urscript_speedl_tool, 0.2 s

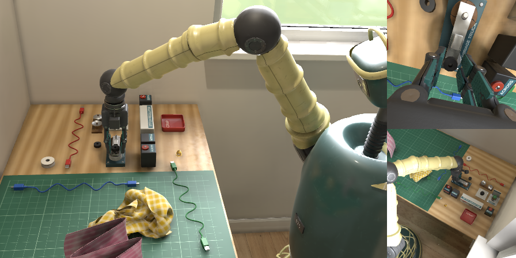R -203 811 1123, -1 100 0, 99 1 12, 33. Base. Camera 877, 4 54 84, 100 -7 0

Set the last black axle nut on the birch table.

speedl(in_tool([-0.004, -0.004, -0.001, 0.00, 0.00, 0.00]), a=5)
rq_move(181)
set_base([0.000, 0.000, 0.00])
